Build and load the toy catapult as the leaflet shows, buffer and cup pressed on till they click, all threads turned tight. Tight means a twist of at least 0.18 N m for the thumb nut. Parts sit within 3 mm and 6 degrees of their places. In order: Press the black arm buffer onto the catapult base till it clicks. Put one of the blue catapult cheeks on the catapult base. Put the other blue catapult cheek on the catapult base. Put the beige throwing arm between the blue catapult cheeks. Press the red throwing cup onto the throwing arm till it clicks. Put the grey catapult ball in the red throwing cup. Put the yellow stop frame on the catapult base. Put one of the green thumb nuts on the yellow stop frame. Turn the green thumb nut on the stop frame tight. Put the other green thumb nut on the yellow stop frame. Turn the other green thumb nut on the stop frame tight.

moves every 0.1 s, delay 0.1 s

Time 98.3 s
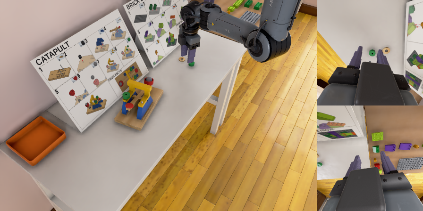C547 R568665576500600500549500587060e642610524 L537681491500600500448500585046e583610416

L512507514500479500500e503500510
L504503506e502500505
L501500501501498500500
hold
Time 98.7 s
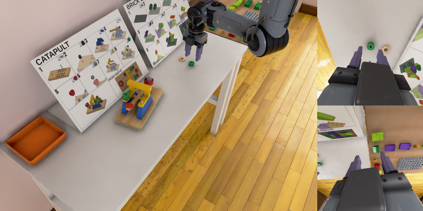C547 R568665576500600500549500587060e642610524 L543685497500600500423500563046e584610422

hold
L499511501
L498522501
L500523500
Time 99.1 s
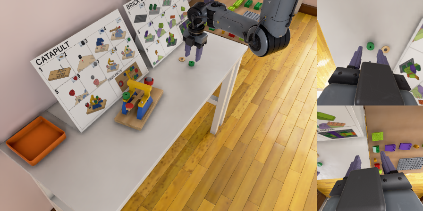C547 R568665576500600500549500587060e642610524 L542687497500600500423500563046e585610423

L500518500500500500460
L500511500500500500460
L500503500500501501460
hold
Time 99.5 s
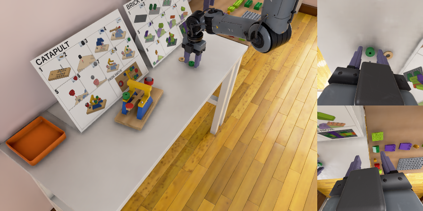C547 R568665576500600500549500587060e642610524 L542695497501600500422500563046e587609427

L500500499500500500469
hold
hold
hold
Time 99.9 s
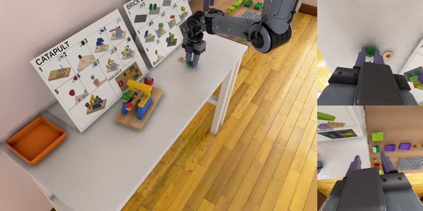C547 R568665576500600500549500587060e642610524 L542695497500600500423500564027e587609426

L497485496500496500500
L493471490500490500500
L486469478500479500500
L479472468499469499500
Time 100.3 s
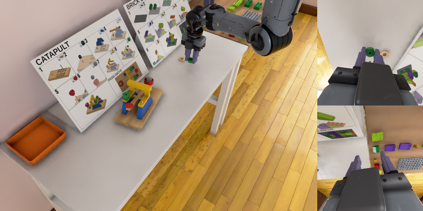C547 R568665576500600500549500587060e642610524 L540686494500600501416499554027e587609423

L475474464499463499500
L474475463499461500500
L474475462499461500500
L474476461500462500500
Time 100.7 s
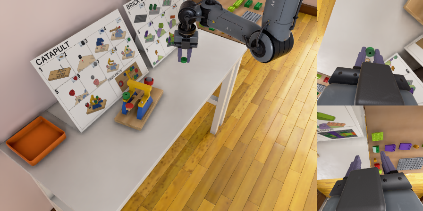C547 R568665576500600500549500587060e642610524 L529675478500600500400500501027e585610415

L473478460500461500500
L473480460499459499500
L472483459499458499500
L471487459499458500500e492497485
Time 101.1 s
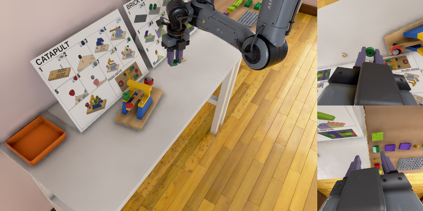C547 R568665576500600500549500587060e642610524 L518665460500600500418500443027e577609405

L471491459500458500500e503499493
L472494458500458500500e499500496
L471496458499458500500e497500500
L470498457499458500500
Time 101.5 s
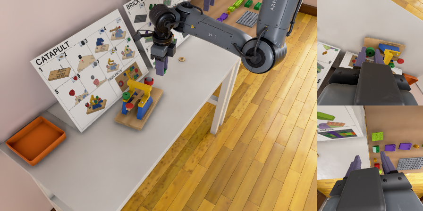C547 R568665576500600500549500587060e642610524 L505661441500600501470501404027e575608401

L472500458499458500500e492501506
L472502459499459501500
L476507465499465501500
L481514473500473500500
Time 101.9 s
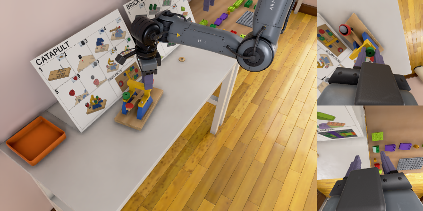C547 R568665576500600500549500587060e642610524 L492662422500600500533500406027e572608404

L490521485500485500500
L498524496
L501517501499500500500
hold
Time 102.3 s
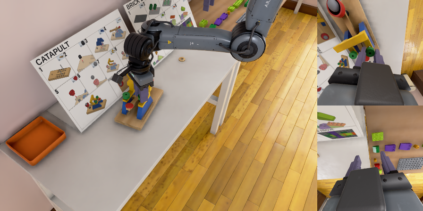C547 R568665576500600500549500587060e642610524 L489670417500600501551501414027e568610417

hold
hold
L500503501
L499506501
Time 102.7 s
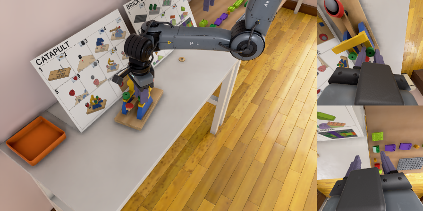C547 R568665576500600500549500587060e642610524 L489671417500600500551500414027e568610419

L498507501499500500500
L500506500
L500503500
hold
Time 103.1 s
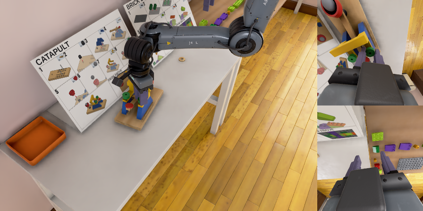C547 R568665576500600500549500587060e642610524 L488674417500600500551500414027e568610423

L500501500
hold
L500501500500504500500
L500501500500524500500
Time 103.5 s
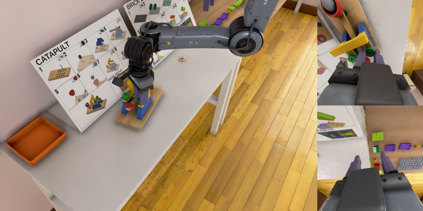C547 R568665576500600500549500587060e642610524 L488674417500600500550500414027e568610423

L499502500500546500500
L500502501500555500500
L500502501500557500500
L500502501500557500500
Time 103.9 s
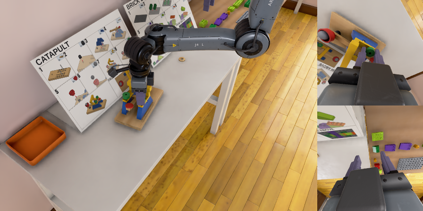C547 R568665576500600500549500587060e642610524 L488674417500600500485500401027e572610421

L500502501500557500500
L500502501500557500500
L500502501499557500500
L500502501499557500500
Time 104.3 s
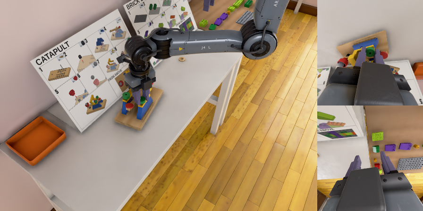C547 R568665576500600500549500587060e642610524 L489674417500600500421500439027e577610420

L500502500500557500500
L500502500500557500500
L500502500500557500500
L500502500500557500500
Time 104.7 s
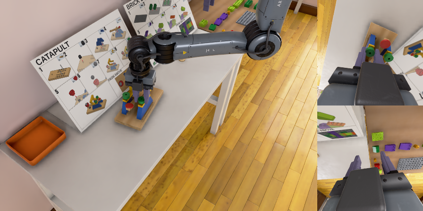C547 R568665576500600500549500587060e642610524 L489674418500600500405500532027e579610420

L500502500499557500500
L500502500499556500500
L500502500500556499500
L500502500500557499500
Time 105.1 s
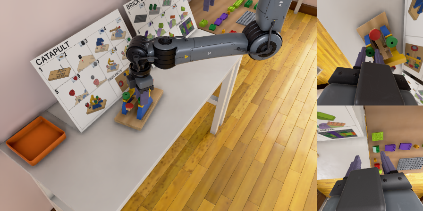C547 R568665576500600500549500587060e642610524 L489674417500600500463500593027e579610420

L500502499499558500500e490500495
L500502499499557500500
L500502499499557500500
L499502499499557500500
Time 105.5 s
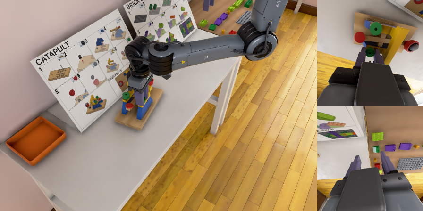C547 R568665576500600500549500587060e642610524 L489674417500600500548500588027e575610419

L499502500499557500500
L499502500500557500500
L499502500500557500500e488498488
L499502500499557500500e495498490
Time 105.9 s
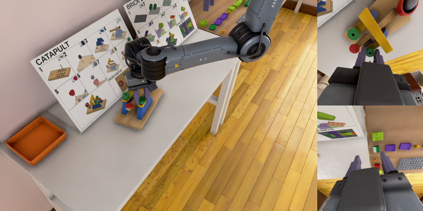C547 R568665576500600500549500587060e642610524 L489674417500600500598500520027e569610417

L499502500499557500500e500499495
L499502500500556500500e500500496
L499502500500557500500e500500496
L499502500500557500500e499500496
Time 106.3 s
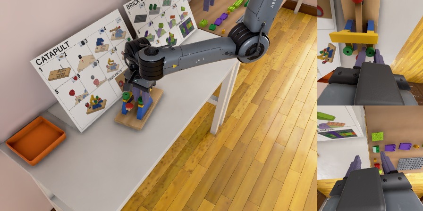C547 R568665576500600500549500587060e642610524 L489674417500600500585500447027e568610415

L499502500500557500500e500500496
L499502501500557500500e500499496
L499502501500553500500e500500496
L500502500500533500500
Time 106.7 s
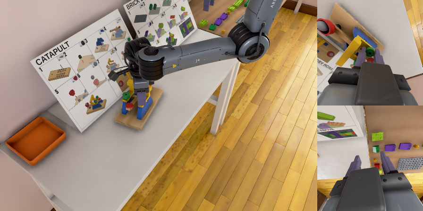C547 R568665576500600500549500587060e642610524 L488674417500600500504500400027e568610415

hold
L500502500499502500500
hold
hold
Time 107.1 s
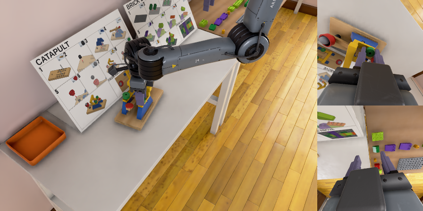C547 R568665576500600500549500587060e642610524 L488674417500600500485500401027e568610415

L499502500500500500510
L499502500500500500507
hold
hold
hold
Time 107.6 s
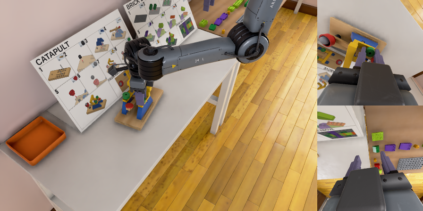C547 R568665576500600500549500587060e642610524 L488674417500600500485500401027e568610415

hold
L501499499500496500500
L501499500500475500500
L501500500500453500500
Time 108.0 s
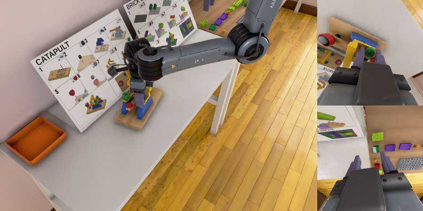C547 R568665576500600500549500587060e642610524 L488674417500600500487500401034e568610415

L501500500500444500500
L501500500500443500500
L500500500499443500500
L500500500499443500500
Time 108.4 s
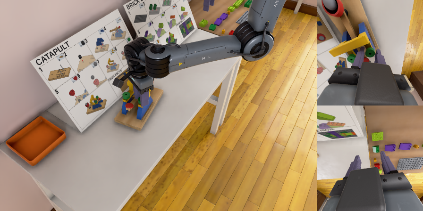C547 R568665576500600500549500587060e642610524 L489674417500600501563500422034e573610419

L500500500500443501500
L501500500500443500500
L500499500499443500500
L499500500499442500500
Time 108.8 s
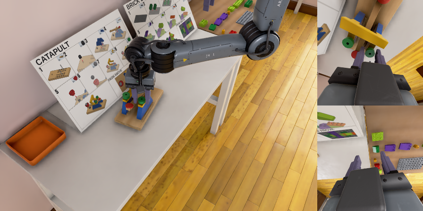C547 R568665576500600500549500587060e642610524 L489674417500600501600500500034e577610420

L500500500500442500500
L501500500500443500500
L500500500500443500500
L499500500500443500500
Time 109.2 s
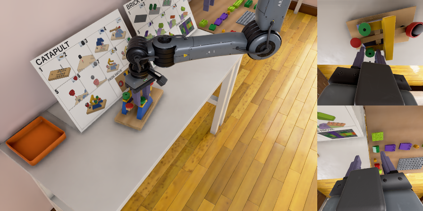C547 R568665576500600500549500587060e642610524 L489674417500600500562500578034e579610420

L499500500500443500500
L500500500499442500500
L501500500499442500500
L500500500500443500500
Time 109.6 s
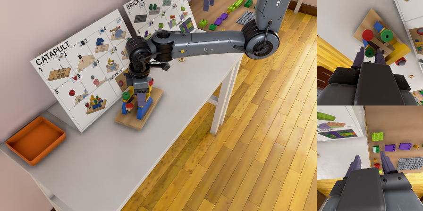C547 R568665576500600500549500587060e642610524 L489674417500600500478500597034e578610420

L500500500500443500500e486500504
L499499500500443500500
L499499500500443500500
L500500500500443499500
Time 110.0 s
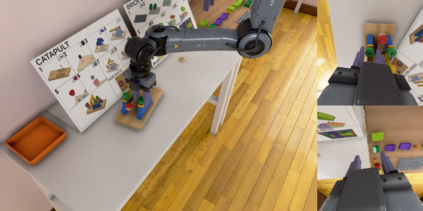C547 R568665576500600500549500587060e642610524 L489674417500600500410499543034e573610422

L501501500500442499500e489499504
L500500500500443500500e495499502
L500500500500443500500e498500500
L500500500500442500500e500500498
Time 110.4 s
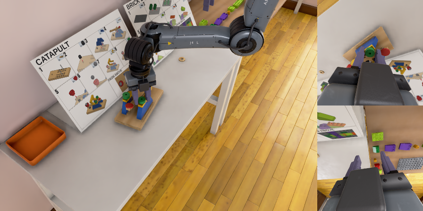C547 R568665576500600500549500587060e642610524 L489674417500600500410500457034e568610424

L500500500500442500500e499499499
L500500500500447500488e500499499
L500500500500467500500
L500500499
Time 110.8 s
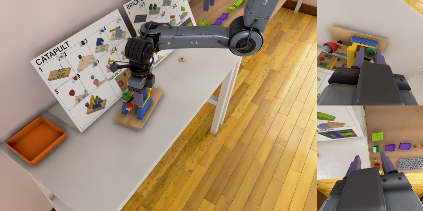C547 R568665576500600500549500587060e642610524 L489674417500600500466500406034e568610424

hold
hold
hold
L500500500500504500493
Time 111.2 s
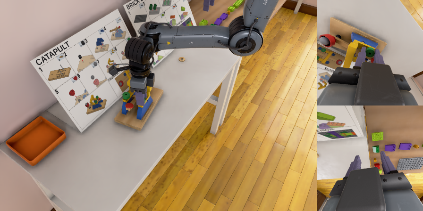C547 R568665576500600500549500587060e642610524 L489674417500600500484500401027e568610424

L500500500500525500500
L500500500500547500504
L500501500500556500500
L500501500500558500500
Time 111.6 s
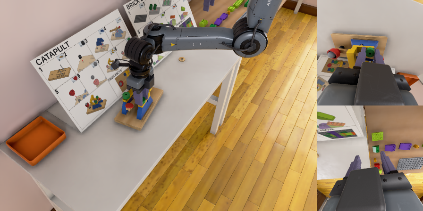C547 R568665576500600500549500587060e642610524 L489674417500600500449500414027e571610422

L500501500499559500500
L500501500499558500500
L500501500500558500500
L500501500500558500500
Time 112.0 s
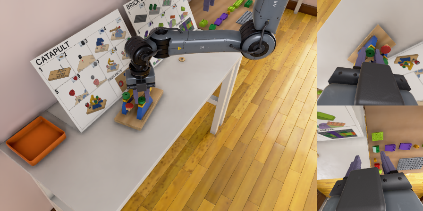C547 R568665576500600500549500587060e642610524 L489674417500600500401500486027e576610420

L500501500500558500500
L500501500500558500500
L500501500500558500500
L500501500500558500500
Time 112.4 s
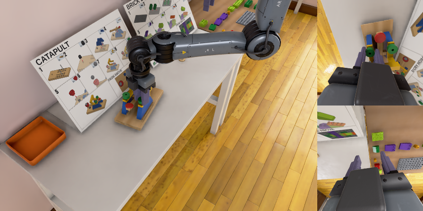C547 R568665576500600500549500587060e642610524 L489674417500600500435500576027e579610420

L500501500500558500500
L500501500500558500500
L500501500500558500500
L500501500500558500500
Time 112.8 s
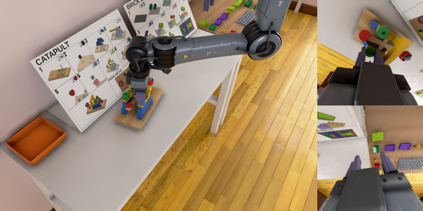C547 R568665576500600500549500587060e642610524 L489674417500600500508500600027e579610420

L500501500500558500500
L500501500500557500500
L500501500500558500500e487499494
L500501500500558500500
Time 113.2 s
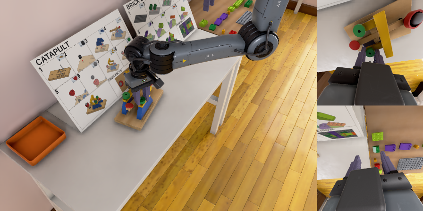C547 R568665576500600500549500587060e642610524 L489674417500600500589500546027e576610419

L499501500500557500500
L499501500500557500500
L499501500500558500500e489499489
L499501500500558500500e493500491
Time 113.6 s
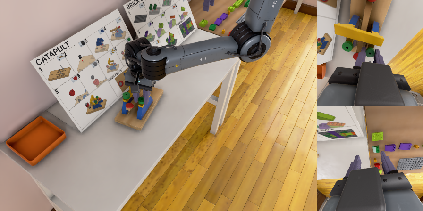C547 R568665576500600500549500587060e642610524 L489674417500600501595500469027e570610417

L499501500500557500500e497501494
L499501500500557501500e502501497
L499501500500558501500e501500496
L499501500500554500500e501500496
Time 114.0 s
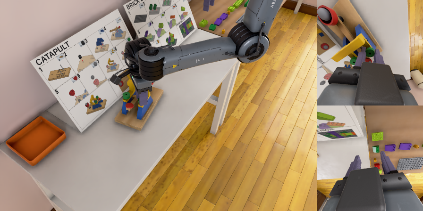C547 R568665576500600500549500587060e642610524 L489674417500600500525500403027e568610415

L499501500500532500500
L499501500500510500500
hold
hold
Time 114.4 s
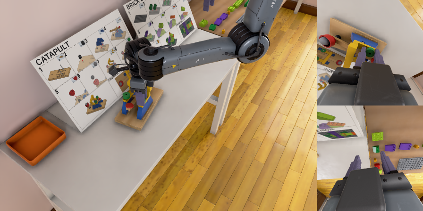C547 R568665576500600500549500587060e642610524 L489674417500600500484500401027e568609415

L499501500500499500510
L499501500500499500507
hold
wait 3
L500500499500486500500
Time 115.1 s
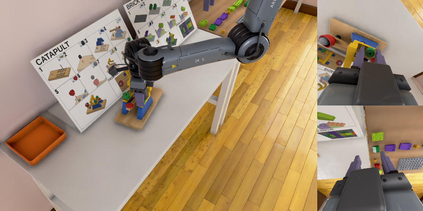C547 R568665576500600500549500587060e642610524 L489674417500600500484500401034e568609414

L500500500500462500500
L500500501500447500500
L500500501500443501500
L500500500499443501500
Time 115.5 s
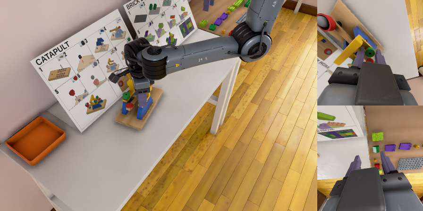C547 R568665576500600500549500587060e642610524 L489674417501600500523500403034e571610417

L501500499499442500500
L500500500500442500500
L500500500500443500500
L500500500500443500500
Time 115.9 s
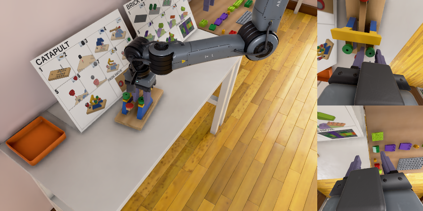C547 R568665576500600500549500587060e642610524 L489674417500600500595500467034e576610419

L500499500499443500500
L500500500499443500500
L500500500500442500500
L500500500500442500500
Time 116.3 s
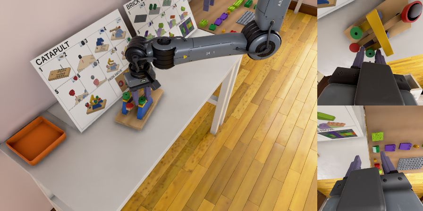C547 R568665576500600500549500587060e642610524 L489674417500600500585500553034e578610420

L500500500500443500500
L500500500499443500500
L500500500499443500500
L500500500500443500500
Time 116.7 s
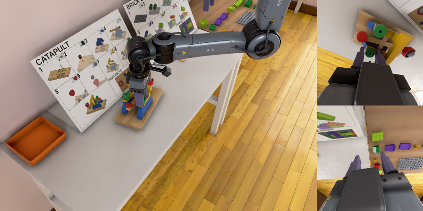C547 R568665576500600500549500587060e642610524 L489674417500600500511500599034e578610420

L500500500500442500500
L500500500500442500500
L499499500500443500500
L500500500500443500500e484500504
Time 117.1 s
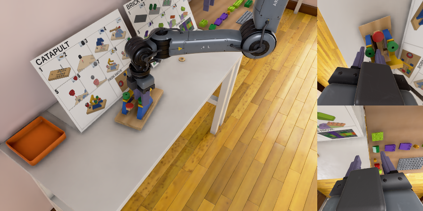C547 R568665576500600500549500587060e642610524 L489674417500600500429500570034e576610421

L500500500500443500500
L499500500500443500500
L500500500499443499500e490498502
L501500500500442499500e496499498
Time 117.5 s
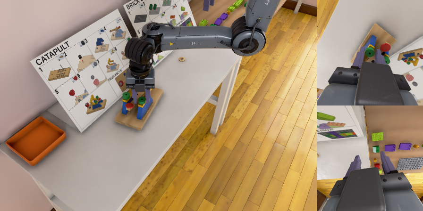C547 R568665576500600500549500587060e642610524 L489674417499600501400499500034e569610425

L501500499500442500500e500500498
L500500500500443500500e500500499
L500500500500443500500e500500499
L499500500500456500488e500500500
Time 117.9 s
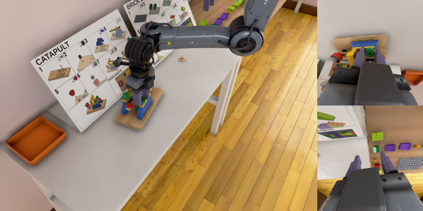C547 R568665576500600500549500587060e642610524 L489674417500600500438500422034e568610424

L500500500500479500500
hold
hold
hold
